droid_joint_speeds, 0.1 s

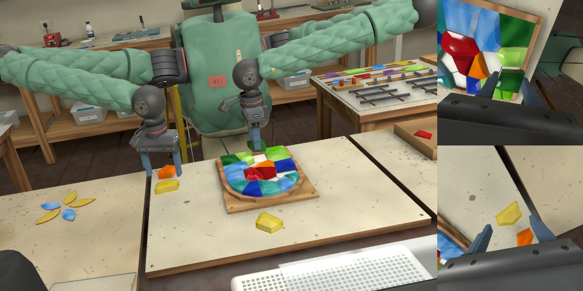R joints 124 59 -124 130 -80 76 84, 585 -266 858, 0 0 -100, -33 -94 0, 79. L joints 111 32 -104 131 101 -77 5, 520 12 868, 0 1 -100, -100 0 0, 48. Torso joints 480. Camera 1546 -165 1371, -90 6 -43, 13 98 -13

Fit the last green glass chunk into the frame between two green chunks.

[0.00, 0.00, 0.00, 0.00, 0.00, 0.00, 0.00, 0.28, -0.04, 0.01, -0.01, 0.02, -0.06, 0.04, -0.02, 0.65, -0.001]
